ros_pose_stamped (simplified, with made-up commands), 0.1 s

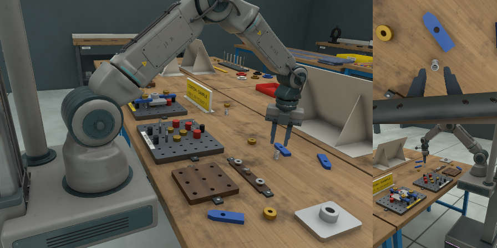R 647 9 67, 0 1 -100, 68 -73 -1, 32. Base. Camera 10 -590 460, 40 83 -39, 91 -42 3
pose: {position: {x: 0.6472, y: 0.0090, z: 0.0671}, orientation: {x: -0.931, y: -0.366, z: -0.002, w: 0.005}}
gripper: {position: 0.0318}
base: {forward: 0.0000, left: 0.0000, turn_left: 0.000}

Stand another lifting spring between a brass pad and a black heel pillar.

pose: {position: {x: 0.6465, y: 0.0085, z: 0.0545}, orientation: {x: -0.931, y: -0.366, z: -0.003, w: 0.004}}
